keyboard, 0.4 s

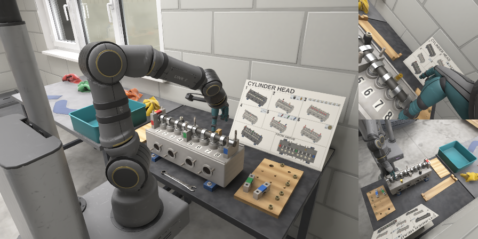R 125 424 808, -1 100 1, 59 0 81, 60, tips 13 -10 103, 12 88 104, 6 36 62. Base. Camera 1433, -2 44 90, 100 5 0

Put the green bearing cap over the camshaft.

> d68 f26 s59 q2
